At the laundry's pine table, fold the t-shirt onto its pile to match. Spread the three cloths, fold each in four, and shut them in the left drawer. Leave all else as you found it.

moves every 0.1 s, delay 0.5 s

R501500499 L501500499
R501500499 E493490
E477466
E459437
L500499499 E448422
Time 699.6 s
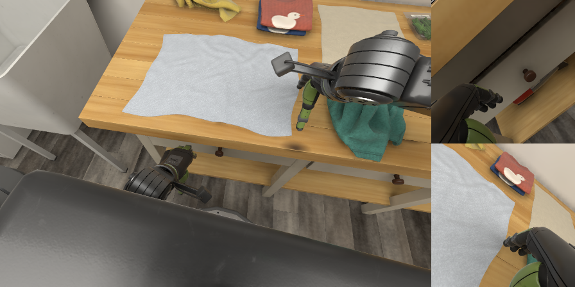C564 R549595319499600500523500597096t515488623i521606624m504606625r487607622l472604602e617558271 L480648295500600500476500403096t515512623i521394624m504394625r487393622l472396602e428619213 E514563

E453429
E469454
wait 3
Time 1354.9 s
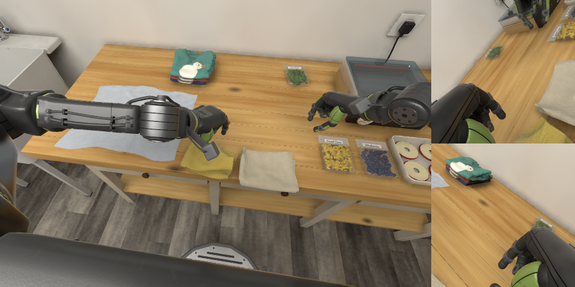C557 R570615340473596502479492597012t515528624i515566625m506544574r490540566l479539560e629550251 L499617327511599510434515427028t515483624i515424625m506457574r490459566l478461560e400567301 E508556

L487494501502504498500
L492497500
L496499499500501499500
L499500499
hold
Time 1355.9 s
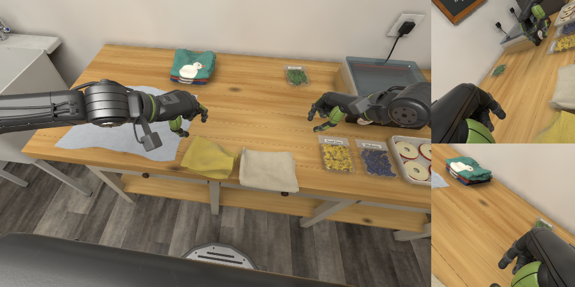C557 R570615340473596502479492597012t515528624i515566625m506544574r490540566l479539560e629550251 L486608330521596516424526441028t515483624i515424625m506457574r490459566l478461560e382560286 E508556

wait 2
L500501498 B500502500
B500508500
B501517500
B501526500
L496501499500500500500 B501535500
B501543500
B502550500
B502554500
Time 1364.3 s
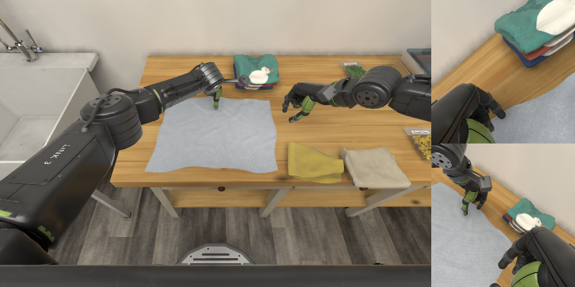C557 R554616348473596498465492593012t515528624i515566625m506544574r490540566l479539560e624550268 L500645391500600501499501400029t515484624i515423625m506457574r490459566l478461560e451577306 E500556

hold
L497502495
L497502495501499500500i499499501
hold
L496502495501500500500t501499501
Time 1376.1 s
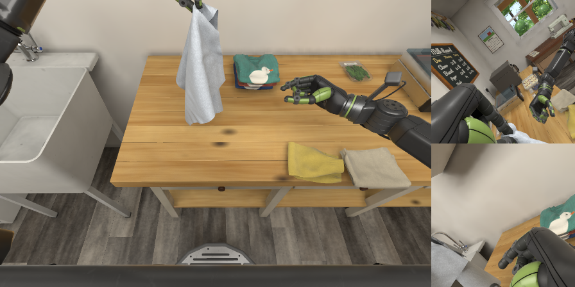C557 R547595348401513494494499600012t515528624i515566625m506544574r490540566l479539560e625580255 L492546355548588498412548506000t514467624i518454624m507455563r490457556l478458551e410548302 E500556

L499500498
hold
hold
hold
hold
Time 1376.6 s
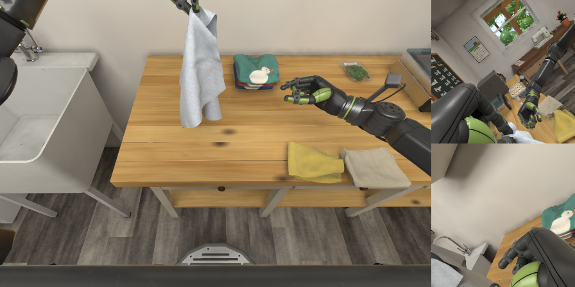C557 R546595348401509494494500600012t515528624i515566625m506544574r490540566l479539560e624584254 L491547352546588492413547515000t514467624i518454624m507455563r490457556l478458551e413547303 E500556

R500500498 L499500497
hold
hold
hold
hold
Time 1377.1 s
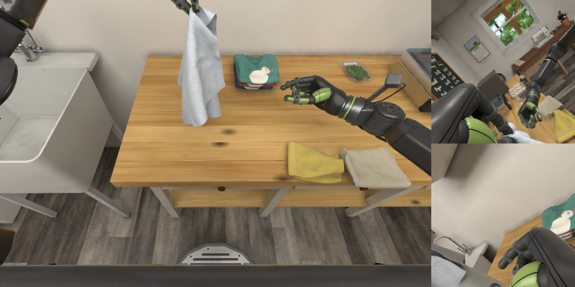C557 R546595348401509494494500600012t515528624i515566625m506544574r490540566l479539560e624584254 L491546353546588492413547515000t514467624i518454624m507455563r490457556l478458551e413547303 E500556

hold
hold
hold
hold
hold
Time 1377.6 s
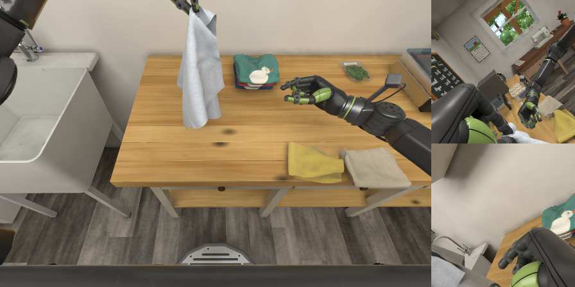C557 R546595348401509494494500600012t515528624i515566625m506544574r490540566l479539560e624584254 L491546352546588492413547515000t514467624i518454624m507455563r490457556l478458551e413547303 E500556

hold
hold
hold
hold
hold
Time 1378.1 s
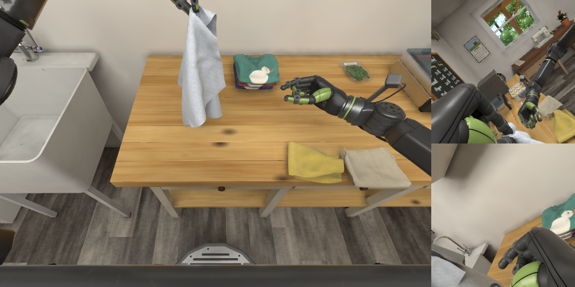C557 R546595348401509494494500600012t515528624i515566625m506544574r490540566l479539560e624584254 L491546352546588492413547515000t514467624i518454624m507455563r490457556l478458551e413547303 E500556

hold
hold
hold
hold
hold
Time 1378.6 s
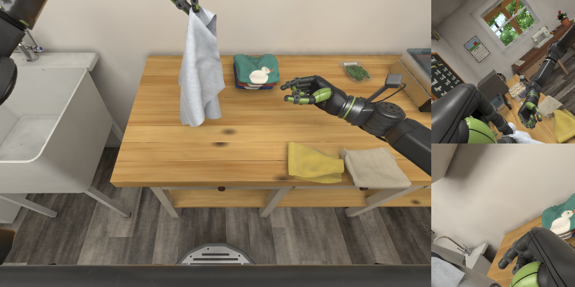C557 R546595348401509494494500600012t515528624i515566625m506544574r490540566l479539560e624584254 L491546352546588492413547515000t514467624i518454624m507455563r490457556l478458551e413547303 E500556

hold
hold
hold
hold
hold
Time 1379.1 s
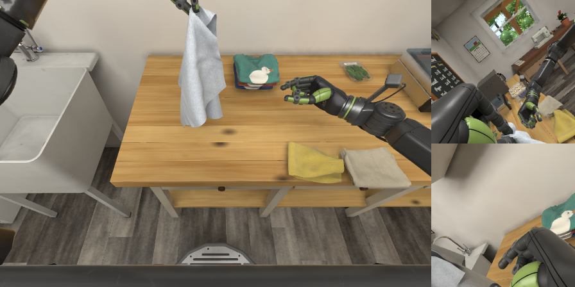C557 R546595348401509494494500600012t515528624i515566625m506544574r490540566l479539560e624584254 L491546352546588492413547515000t514467624i518454624m507455563r490457556l478458551e413547303 E500556

hold
hold
hold
hold
R497500498t500495500i500505500
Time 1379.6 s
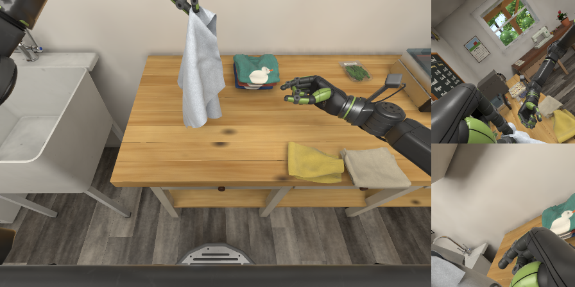C557 R546595348401509494494500600012t515528624i515566625m506544574r490540566l479539560e624584254 L491546352546588492413547515000t514467624i518454624m507455563r490457556l478458551e413547303 E500556

R493499499500501501500t500483500i500517500
R488498500t500482500i500518500e490513511
R484498501e487517512
R480498503500501501500t500495500i500504500e486515515
R478497503e486513516
R477497503500501501500e486513517 L499500497
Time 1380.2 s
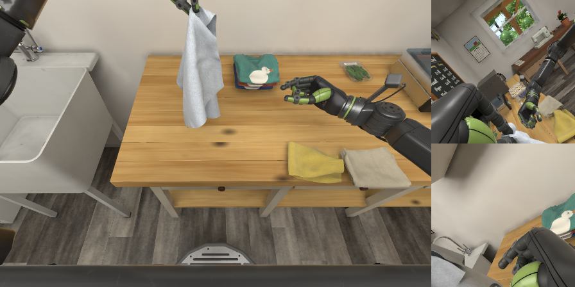C557 R546595348401509494494500600013t515527624i515567625m506544574r490540566l479539560e624584254 L491546352546588492413547515000t514467624i518454624m507455563r490457556l478458551e413547303 E500556

R477496503500502501500e487510518
R477496503500502501500
R477496503500501501500
R477498503500501501500 L499500498
R478497504500501501500
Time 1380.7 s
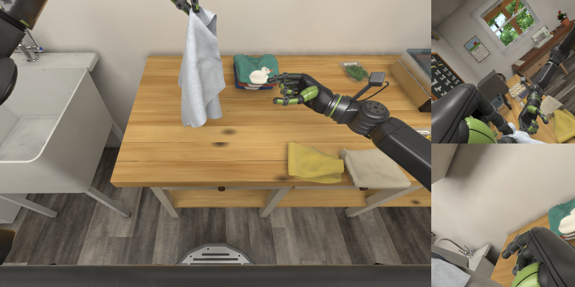C557 R537594350400507496496500600040t515509624i515584625m506544574r490540566l479539560e620589257 L491547352546588492413547515000t514467624i518454624m507455563r490457556l478458551e413547303 E500556

R480497503500501501500
R483498502
R488498501500501500500
R493498500500501500500
R496499499
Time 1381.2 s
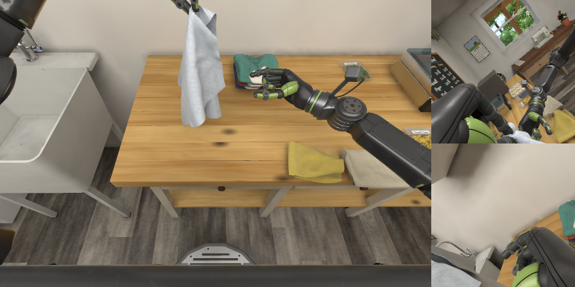C557 R524591352400504498498500600040t515509625i515584625m506544574r490540566l479539560e615592265 L491546352546588492413547515000t514467624i518454624m507455563r490457556l478458551e413547303 E500556

hold
hold
hold
R499500499500499500500t500505500i500495500
R497500500500497500500
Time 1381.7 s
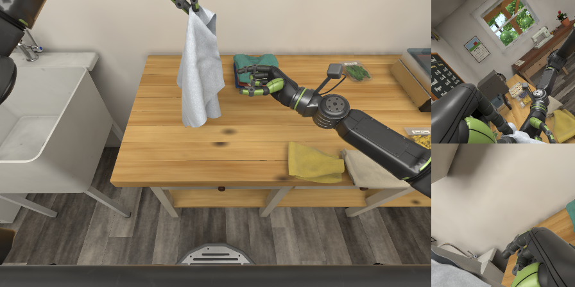C557 R518590354400504499499500600040t515509625i515584625m506544574r490540566l479539560e613591269 L491546352546588492413547515000t514467624i518454624m507455563r490457556l478458551e413547303 E500556

R494500501500494500500t500506500i500496500
R493499502500492500500t501518498i501484498m500500498r500500498l500500498
R491499502500490500500t500504499i500494499m499500500r500501500l500500499
R489499503500489500500t500495500i500504500m500500501r500500501
R488499503501488500500i499509501l501500501
R488500503501488500500
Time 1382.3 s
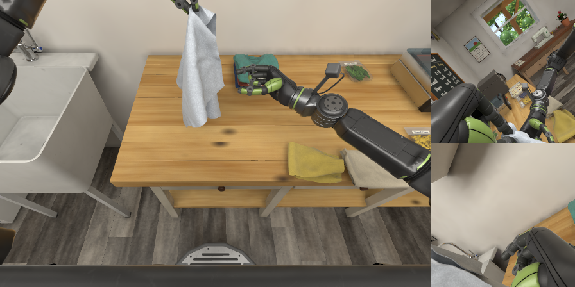C557 R516590354400503496496500600033t515513625i515580626m506544574r490540566l479539560e611592270 L491546352546588492413547515000t514467624i518454624m507455563r490457556l478458551e413547303 E500556

R488500503500489500500
R488499503500490500500
R488499502e481496519
R487500501
R487500501
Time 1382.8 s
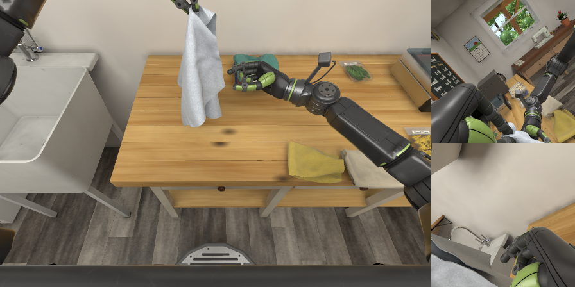C557 R511590356403503476476500597031t515515624i515578625m506544574r490540566l479539559e603595278 L491546352546588492413547515000t514467624i518454624m507455563r490457556l478458551e413547303 E500556

R486500501
R486499501
R486499501
R488500501
R490500501
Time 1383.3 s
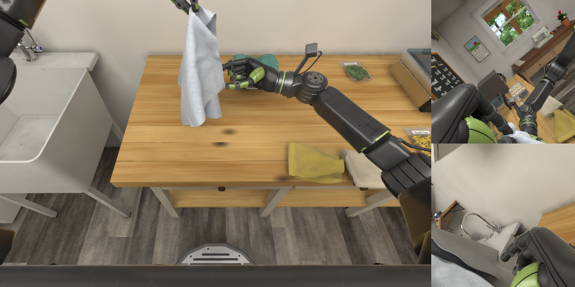C557 R505590357406503466466500594032t515514624i515579625m506544574r490540566l479539560e597594283 L491546352546588492413547515000t514467624i518454624m507455563r490457556l478458551e413547302 E500556

R492500500
R495499499
hold
R499500498
hold
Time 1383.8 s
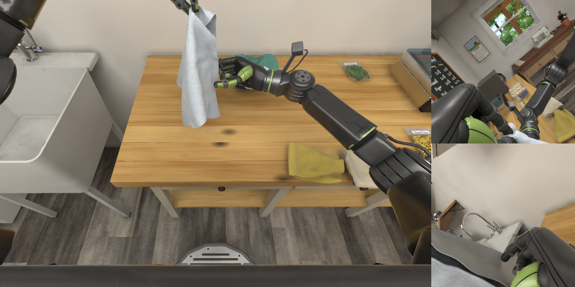C557 R498590359406503466466500594032t515514624i515579625m506544574r490540566l479539560e593595286 L491546352546588492413547515000t514467624i518454624m507455563r490457556l478458551e413547302 E500556

R500500498
hold
hold
hold
hold
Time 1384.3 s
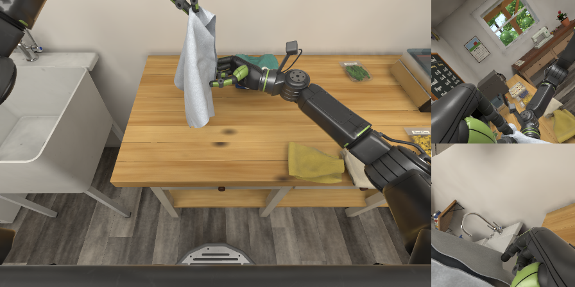C557 R496590359406503466466500594032t515514624i515579625m506544574r490540566l479539560e591595287 L491546352546588492413547515000t514467624i518454624m507455563r490457556l478458551e413547303 E500556

hold
hold
hold
hold
hold
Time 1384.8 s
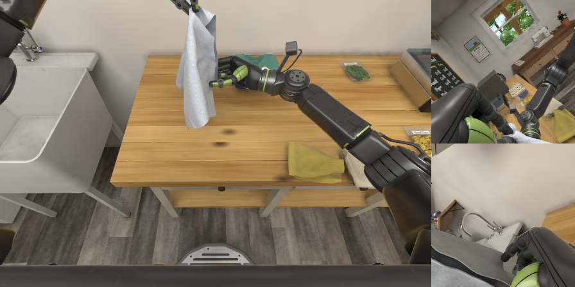C557 R496590359406503466466500594032t515514624i515579625m506544574r490540566l479539560e591595287 L491546352546588492413547515000t514467624i518454624m507455563r490457556l478458551e413547303 E500556

hold
hold
hold
R502499498t500506500i500495500
R503499499
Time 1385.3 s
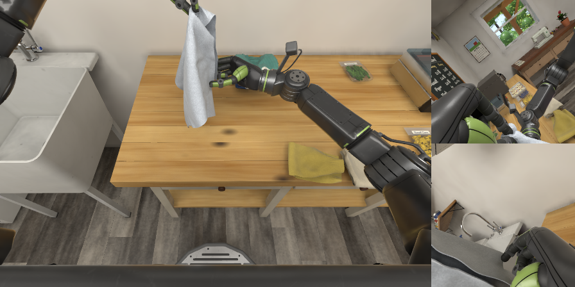C557 R496590359406503466466500594032t515514624i515579625m506544574r490540566l479539560e591595287 L491546352546588492413547515000t514467624i518454624m507455563r490457556l478458551e413547303 E500556

R504500499t500505500i500495500
R504500499t500504500i500495500
Rt500504500i500495500
Rt500504500i500495500
Rt500504500i500495500
Rt500504500i500495500
Rt500504500i500494500
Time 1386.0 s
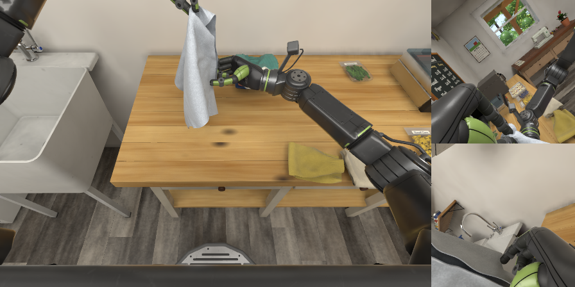C557 R497590360406503466466500594025t515519624i515574625m506544574r490540566l479539560e591595287 L491546352546588492413547515000t514467624i518454624m507455563r490457556l478458551e413547303 E500556

Rt499504500i500494500
Rt500505500i501494500
Rt500505500i501494500
Rt500505500i501494500
Rt500505500i501494500
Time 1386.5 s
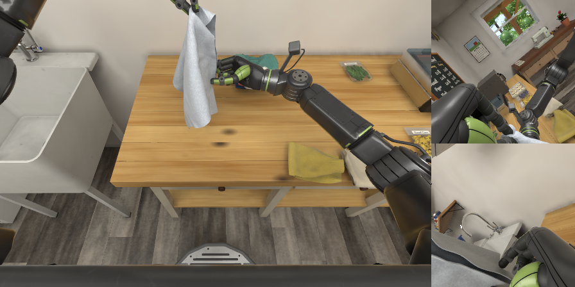C557 R497590360406503466466500594015t515525624i515567626m506544574r490540566l479539560e592595287 L491546352546588492413547515000t514467624i518454624m507455563r490457556l478458551e413547303 E500556

Rt500505500i501494500
Rt500505500i501494499
Rt500505500i501494499
Rt499506499i500494498
Rt499507499
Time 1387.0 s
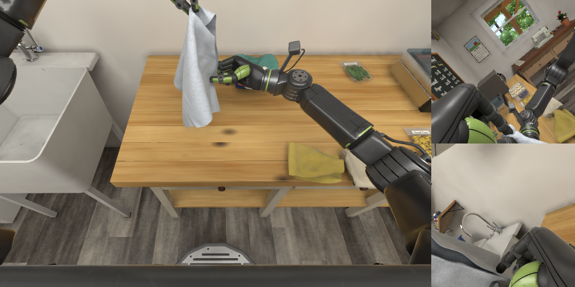C557 R497590360406503466466500594004t515532625i516557626m506544574r490540566l479539560e592595287 L491546352546588492413547515000t514467624i518454624m507455563r490457556l478458551e413547303 E500556

Rt500507498
Rt501514496i502488496m500500497r500500498l500500498
Rt502521492i504482492r500500497
Rt502522492i504480492m500500497r500500497l501500497
Rt502523492i504480491m500500497r500500497
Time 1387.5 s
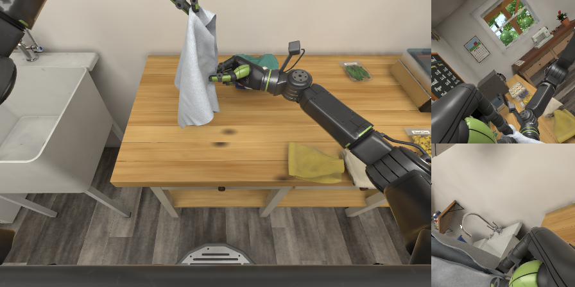C557 R497590360406503466466500594000t515536625i517552626m506544574r490540566l479539560e592595287 L491546352546588492413547515000t514467624i518454624m507455563r490457556l478458551e413547303 E500556

Rm500500497r500500497l501500498
Rm500500497r500500497l500500498
Rm500500497r500500497l500500498
Rm500500497r500500497l500500498
Rm500500497r500501497l500501498
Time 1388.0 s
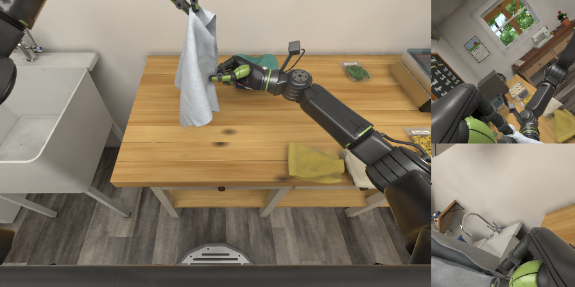C557 R497590360406503466466500594000t515536625i517551625m506544572r490540564l479539557e592595287 L491546352546588492413547515000t514467624i518454624m507455563r490457556l478458551e413547303 E500556

Rm500500497l500501498
Rr500501498
Rm500501498r500501499l500501499
Rl500501499
Rr499501499l500501499
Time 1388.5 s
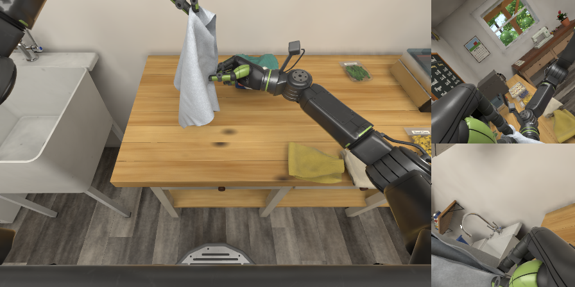C557 R497590360406503466466500594000t515538625i516553626m506544566r490540559l479539553e592595287 L491546352546588492413547515000t514467624i518454624m507455563r490457556l478458551e413547303 E500556

R502499498501500499500r499501499
R503499499502500497500r500502499 L499501498501499501500
R506500500504500495500 L498503499502499502500
R509500501505501493500 L498504500504498502500
R511499501507501492500 L497504501505498503500
R513498501508501490500 L496505502505498503500
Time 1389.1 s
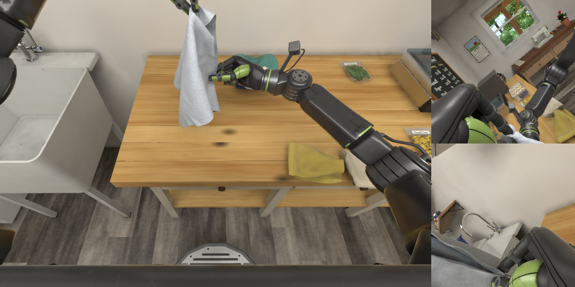C557 R497590360406503466466500594000t515538625i516553626m506545563r490542556l478542551e592595287 L491546352546588492413547515000t514467624i518454624m507455563r490457556l478458551e413547303 E500556

R514498502509501489500 L496505502505497503500
R515498502509501489500 L496506502505497504500
R515497501509501490500e505485504 L496506502505497504500
R516496500509502489500 L496506501505498504500
R516494500510502489500 L496506502505497504500
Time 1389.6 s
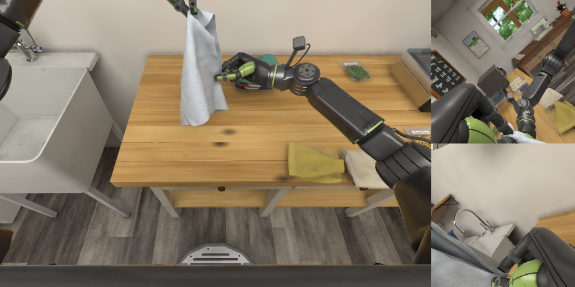C557 R502591361407517468466495594000t515538625i516553626m506545563r490543556l478542551e595591287 L490548354543590498411542515000t514467624i518454624m507455563r490457556l478458551e411547302 E500556

R517491500509501489500 L496505502506497503500
R517488500509501489500 L496505502506497503500
R516487499509501489500 L495506502505498504500
R514486499509501490500 L495506502505498504500
R513485499509501490500 L496506502505497504500
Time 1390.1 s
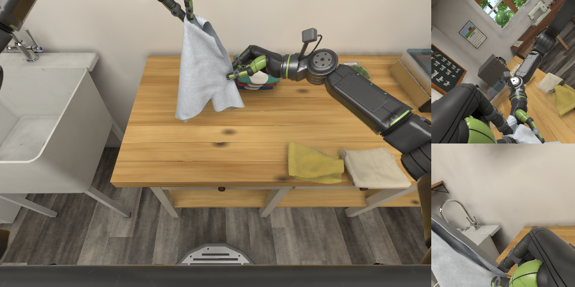C557 R510591363412540475467486593000t515538625i516553626m506545563r490543556l478542551e602583287 L487552356536593508407535515000t514467624i518454624m507455563r490457556l478458551e409546301 E500556

R511485498509502489500 L496506502505497503500
R510483498509502489500 L496505502505497503500
R509482498509501489500 L495506501506497504500
R508482498509501489500 L495505502506497504500
R505482498509502489500 L495505502505498504500
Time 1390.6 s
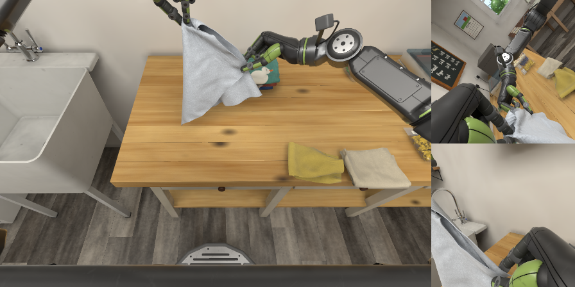C557 R519585364421560485465477591000t515538625i516553626m506545563r490543556l478542551e608574285 L485555359530594519405527513000t514467624i518454624m507455563r490457556l478458551e406546299 E500556

R503483498509502489500 L496506502505498504500
R501484499509501489500e495483508 L495506502505497504500
R499485499509501489500e494485508 L495506503505497503500
R498485498509501489500 L495506503505497503500
R498486498509501489500 L495506502505497504500
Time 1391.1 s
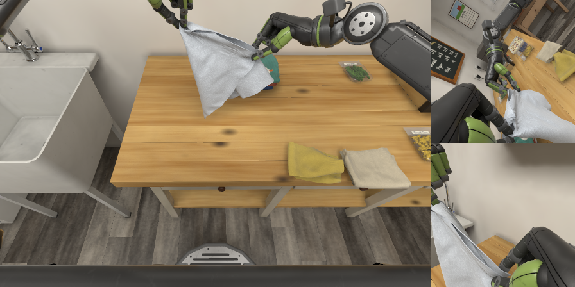C557 R524576365435576498462469587000t515538625i516553626m506545563r490543556l478542551e612564284 L483558362522593530403520511000t514466624i517454624m507455563r490457556l478458551e404546298 E500556

R498489499508501490500 L495507502505497504500
R497490498507501491500 L495505502505498503500
R497492498506501493500 L496504501503498503500
R498495498504501495500 L496504500502499502500
hold
